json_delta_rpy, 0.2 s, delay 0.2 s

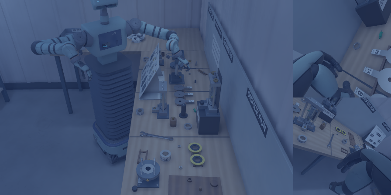R 470 -349 310, 0 1 -100, 94 34 0, 31, tips 13 18 104, 20 61 105, 5 61 106. L 562 334 177, 1 0 -100, -86 -51 0, 15, tips 14 -20 91, 14 -59 92, 5 -37 63. Base. Camera 1922 -783 1148, -71 42 -56, 53 85 -4

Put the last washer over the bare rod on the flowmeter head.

{"right": {"position": {"x": -0.1, "y": 0.3, "z": 0.1}}, "left": {"position": {"x": -14.8, "y": 42.6, "z": -12.7}, "rotation": {"roll": 0.0, "pitch": 0.0, "yaw": -4.1}, "grip": 0.19}}
